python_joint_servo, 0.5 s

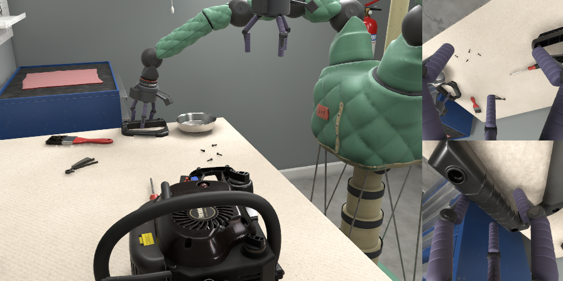R joints 16 69 13 35 -28 47 3, 746 -363 19, 20 -9 -98, 10 99 -7, 62. L joints -12 8 16 101 -23 61 24, 469 157 338, 0 0 -100, 0 100 0, 102. Torso joints 340. Camera 895 1092 504, -26 -89 -36, -96 28 -1
right.servo_j([0.285, 1.200, 0.230, 0.613, -0.491, 0.818, 0.059])
right.gripper.move(0.062)
left.servo_j([-0.203, 0.145, 0.277, 1.757, -0.394, 1.069, 0.412])
left.gripper.move(0.102)
torso.move(0.340)

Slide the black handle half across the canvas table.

right.servo_j([0.285, 1.203, 0.228, 0.611, -0.490, 0.821, 0.056])
right.gripper.move(0.022)
